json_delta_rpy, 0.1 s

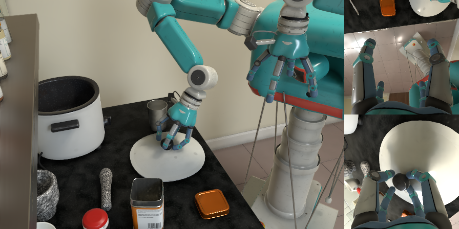R 486 -291 52, 44 -25 -86, -18 92 -36, 38, tips 0 -28 124, 23 0 124, 0 23 124, -30 0 123. L 419 -24 290, 0 0 -100, 0 -100 0, 126, tips 0 73 123, 73 0 123, 0 -73 123, -73 0 123. Camera 1103 131 644, -70 -46 -55, -55 84 -1

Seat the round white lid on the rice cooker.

{"right": {"position": {"x": 2.1, "y": 0.0, "z": 14.7}, "grip": 0.04, "thumb": {"thumb_x": 0.0, "thumb_y": 6.2, "thumb_z": -2.1}, "index": {"index_x": -7.6, "index_y": 0.0, "index_z": -3.8}, "middle": {"middle_x": 0.0, "middle_y": -7.3, "middle_z": -4.9}, "ring": {"ring_x": 8.1, "ring_y": 0.0, "ring_z": -3.1}}, "left": {"position": {"x": 0.0, "y": 0.1, "z": -0.7}}}
